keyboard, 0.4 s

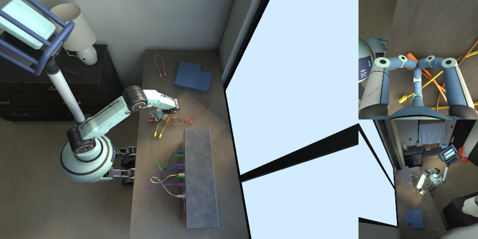R -133 1200 610, -57 82 5, 82 57 -7, 5, tips 0 -13 131, 8 3 133, -10 4 133. Base. Camera 1208, 4 89 45, 100 -5 0

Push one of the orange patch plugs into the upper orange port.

> r16 x5 thumb 0 2 0 index -3 -1 -3 middle 3 -2 -2
